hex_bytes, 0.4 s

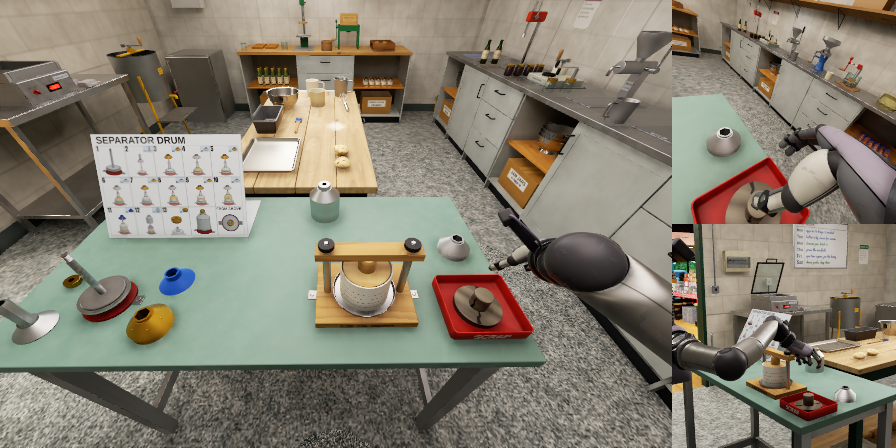R 335 378 322, -21 88 43, 90 0 44, 60, tips 13 3 104, 20 76 105, 5 76 105, -9 34 55. Base. Camera 555, 0 66 75, 100 0 0

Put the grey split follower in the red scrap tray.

done
